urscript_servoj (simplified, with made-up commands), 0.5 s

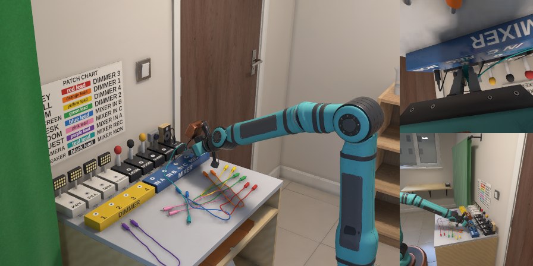R joints -15 2 117 25 5 -26, 788 205 62, 80 25 -55, -30 95 0, 12. Camera -711 1126 949, 76 -50 -41, -54 -84 2
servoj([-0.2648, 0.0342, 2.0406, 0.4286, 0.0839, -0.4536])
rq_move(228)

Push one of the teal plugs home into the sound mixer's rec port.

servoj([-0.2647, 0.0470, 2.0536, 0.5691, 0.0715, -0.5931])
rq_move(255)
